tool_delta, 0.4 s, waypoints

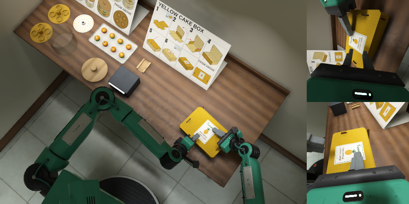R 212 1578 375, -58 57 59, 71 1 70, 0. L 113 1546 331, 54 65 54, -46 76 -46, 29. Base. Camera 1670, -5 95 31, 100 5 0

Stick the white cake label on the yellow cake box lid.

R500448500500500500501 L426486456500499499521
